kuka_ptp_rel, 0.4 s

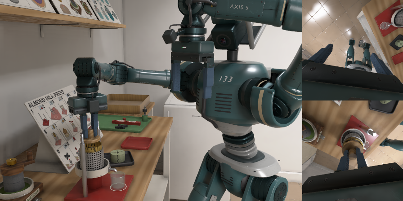R joints 97 21 -84 71 -86 100 -44, 545 -105 195, 0 1 -100, -100 -8 0, 21. L joints 149 39 -117 100 135 -97 53, 376 182 362, 0 0 -100, 0 -100 0, 110. Torso joints 412. Base. Camera 843 736 491, -52 -83 -21, -85 53 0

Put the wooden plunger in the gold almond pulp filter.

R: PTP_REL {A1 -1.29, A2 0.16, A3 -0.48, A4 0.91, A5 -0.74, A6 -1.32, A7 0.55}
R: GRIP(17.4)
